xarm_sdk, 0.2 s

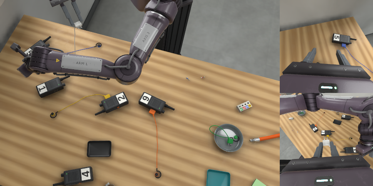R 399 132 321, -6 72 -69, 100 9 0, 24. L 643 107 131, 29 -58 -76, -89 -45 0, 69. Base. Camera 456 830 1127, -17 -37 -91, -91 42 0
right.set_servo_cartesian([399.1, 131.7, 321.0, -180.0, -46.2, 95.0])
right.set_gripper_position(184)
left.set_servo_cartesian([643.3, 107.5, 131.1, -180.0, -40.1, -63.3])
left.set_gripper_position(531)
base.move(0.0, 0.0, 0.0)

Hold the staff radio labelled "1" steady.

right.set_servo_cartesian([398.2, 131.9, 308.3, -180.0, -46.2, 95.0])
right.set_gripper_position(0)
left.set_servo_cartesian([643.5, 109.5, 129.9, -180.8, -39.0, -61.1])
left.set_gripper_position(577)
